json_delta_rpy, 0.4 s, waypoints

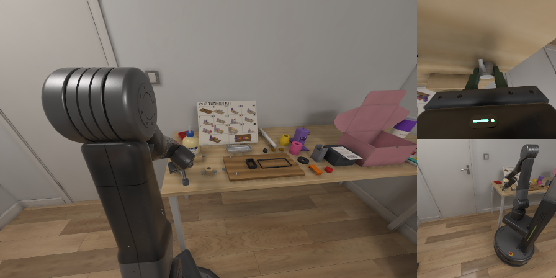R 456 -235 797, 62 -8 -78, 14 99 0, 32. Head -34 31. Camera -95 -52 1318, 71 -48 -51, -57 -82 0

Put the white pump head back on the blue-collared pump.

{"arm": {"position": {"x": 0.2, "y": -0.7, "z": 12.8}, "grip": 0.00}}
